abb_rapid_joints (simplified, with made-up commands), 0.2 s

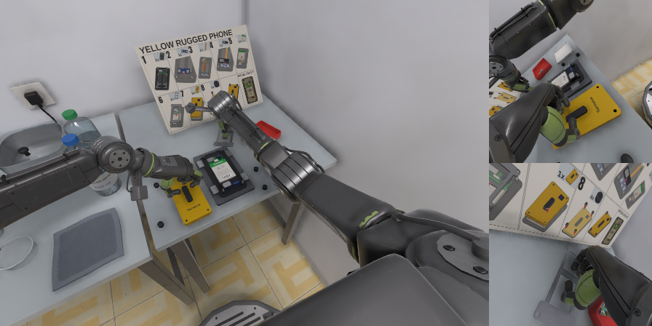R joints 55 7 -27 50 -1 -72 45, 695 -213 -5, 1 -2 -100, 89 -46 1, 13, tips 17 27 106, 17 66 107, 6 44 74, -10 40 66, -21 39 59. L joints 79 28 -94 91 95 -46 -25, 470 -11 30, 0 -2 -100, -14 99 -2, 14, tips 18 -26 106, 18 -67 107, 6 -44 74, -10 -40 66, -21 -39 59. Torso joints 361. Base. Head -23 49. Camera 95 -30 537, 60 -26 -76, -39 -92 0
T_ROB_R: MoveAbsJ [54.8,6.6,-27.1,49.6,-0.9,-72.1,45.3], v10, fine, tool0;
T_ROB_R: g_MoveTo 12.6;
T_ROB_R: Set_thumb [17.2,27.3,106.1];
T_ROB_R: Set_index [17.4,66.2,107.2];
T_ROB_R: Set_middle [5.7,43.7,74.0];
T_ROB_R: Set_ring [-9.7,39.8,65.7];
T_ROB_R: Set_little [-21.5,38.9,59.4];
T_ROB_L: MoveAbsJ [79.1,27.7,-93.9,91.0,95.3,-45.7,-25.1], v10, fine, tool0;
T_ROB_L: g_MoveTo 14.2;
T_ROB_L: Set_thumb [17.6,-26.4,106.1];
T_ROB_L: Set_index [17.5,-67.4,107.1];
T_ROB_L: Set_middle [6.5,-43.9,74.0];
T_ROB_L: Set_ring [-9.9,-40.0,66.1];
T_ROB_L: Set_little [-21.2,-39.1,59.5];
Set_torso [360.9];
Set_base [0.0,0.0,0.0];
Set_head [-23.1,48.9];

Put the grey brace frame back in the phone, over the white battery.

T_ROB_R: MoveAbsJ [54.7,6.5,-27.1,49.3,-0.9,-71.9,45.3], v20, fine, tool0;
T_ROB_R: g_MoveTo 12.9;
T_ROB_R: Set_thumb [17.8,26.8,106.7];
T_ROB_R: Set_index [17.4,66.2,109.3];
T_ROB_R: Set_middle [5.6,43.8,74.2];
T_ROB_R: Set_ring [-9.7,39.8,65.2];
T_ROB_R: Set_little [-21.3,38.9,59.4];
T_ROB_L: MoveAbsJ [78.9,27.8,-94.0,90.8,95.4,-45.8,-25.4], v20, fine, tool0;
T_ROB_L: g_MoveTo 15.1;
T_ROB_L: Set_thumb [17.7,-26.0,106.3];
T_ROB_L: Set_index [17.4,-68.4,107.2];
T_ROB_L: Set_middle [6.5,-44.0,74.5];
T_ROB_L: Set_ring [-9.9,-40.0,66.4];
T_ROB_L: Set_little [-21.1,-39.1,59.9];
Set_base [-0.1,0.0,0.0];
